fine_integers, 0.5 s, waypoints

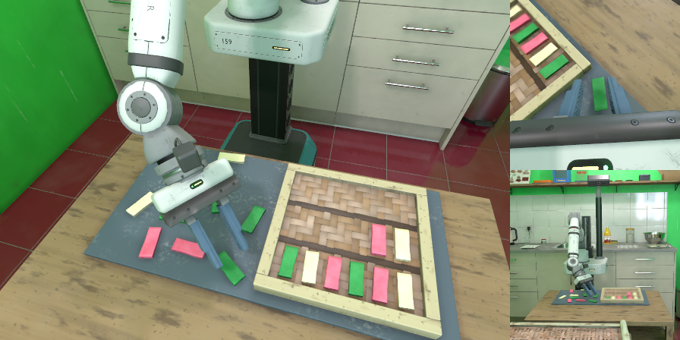R 760 194 836, 40 59 -70, 82 -57 -1, 33. Camera 955 308 1242, -64 -23 -73, -31 95 -2
75997,19362,83592,-23079,-11915,-9623,3336

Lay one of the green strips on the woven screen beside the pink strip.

76395,18399,83219,-22659,-12429,-9438,3409
